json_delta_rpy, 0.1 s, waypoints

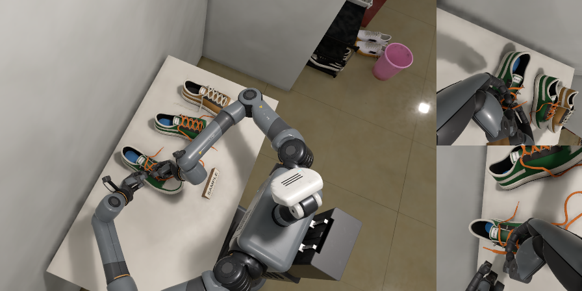R 520 25 127, 68 64 -35, 17 -61 -78, 0, tips 17 39 108, 24 52 110, 6 45 64, -14 43 56. L 532 49 163, -34 -92 -19, -45 -2 89, 4, tips 17 -32 107, 25 -61 109, 6 -44 75, -13 -40 66. Base. Camera 238 274 1452, 8 -35 -93, -86 -50 11

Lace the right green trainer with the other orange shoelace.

{"right": {"position": {"x": -19.5, "y": -3.7, "z": -6.8}, "rotation": {"roll": -7.5, "pitch": 12.8, "yaw": -15.1}, "thumb": {"thumb_x": 0.8, "thumb_y": 6.8, "thumb_z": -3.2}, "index": {"index_x": 0.0, "index_y": -6.5, "index_z": -4.2}, "middle": {"middle_x": 0.0, "middle_y": 0.0, "middle_z": -0.1}, "ring": {"ring_x": 0.2, "ring_y": -0.5, "ring_z": 0.2}}, "left": {"position": {"x": -31.7, "y": 34.0, "z": -24.6}, "rotation": {"roll": 14.0, "pitch": 14.3, "yaw": 0.5}, "thumb": {"thumb_x": 0.3, "thumb_y": -0.7, "thumb_z": 0.1}, "index": {"index_x": 0.1, "index_y": 0.4, "index_z": -0.2}, "middle": {"middle_x": 0.0, "middle_y": 0.2, "middle_z": -0.5}, "ring": {"ring_x": -0.4, "ring_y": -0.1, "ring_z": -0.6}}, "base": {"forward": -0.2, "left": 0.0, "turn_left": 0.0}}
